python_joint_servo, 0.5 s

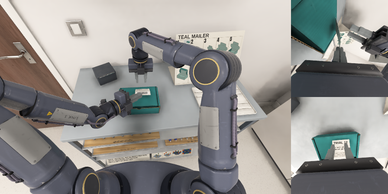R joints -26 50 8 61 -23 81 35, 538 23 1008, 0 0 -100, 5 -100 0, 30. L joints 12 25 18 138 138 43 -82, 442 31 998, 66 -71 -25, 37 3 93, 0. Torso joints 486. Base. Head 0 52. Camera 48 1 1493, 61 0 -79, 0 -100 0
right.servo_j([-0.462, 0.870, 0.131, 1.070, -0.403, 1.406, 0.610])
right.gripper.move(0.030)
left.servo_j([0.201, 0.439, 0.312, 2.414, 2.413, 0.758, -1.427])
left.gripper.move(0.000)
torso.move(0.486)
base.move(0.000, 0.000, 0.000)
head.move(-0.001, 0.908)

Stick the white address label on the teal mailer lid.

right.servo_j([-0.426, 0.905, 0.149, 1.152, -0.436, 1.296, 0.640])
left.servo_j([0.202, 0.511, 0.282, 2.420, 2.421, 0.818, -1.492])
head.move(-0.003, 0.908)
